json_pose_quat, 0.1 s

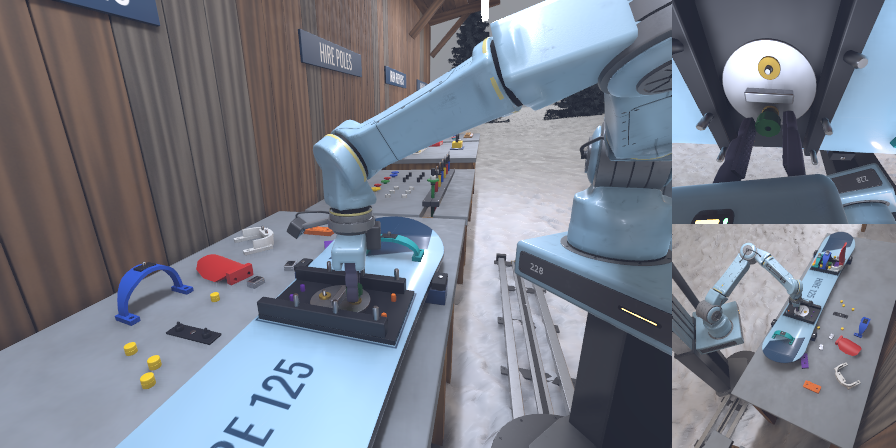R 569 -29 80, 1 -1 -100, -40 -92 0, 32. Base. Camera 715 425 325, -25 -92 -30, -96 28 -7
{"arm": {"position": [0.569, -0.029, 0.080], "rotation": [0.002, 0.979, -0.203, 0.004], "gripper": 0.032}, "base": [0.000, 0.000, 0.000]}

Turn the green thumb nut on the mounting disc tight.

{"arm": {"position": [0.577, -0.029, 0.080], "rotation": [0.003, 0.999, 0.053, 0.003]}}
